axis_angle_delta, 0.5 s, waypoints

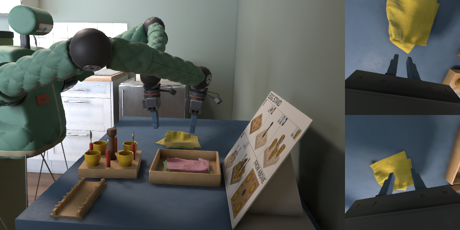R 798 4 77, -13 -1 -99, 14 -99 0, 44. L 640 22 75, 11 1 -99, 14 -99 0, 23. Base. Camera 994 -1276 419, -21 95 -22, 98 22 2

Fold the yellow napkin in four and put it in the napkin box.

right position: -0.6 -13.3 1.7; rotation: 0.15 -0.96 -0.25 3.6; gripper: 4.1
left position: 0.0 -0.1 0.0; rotation: 0.98 -0.18 0.04 0.1
base: 0.0 0.0 0.0
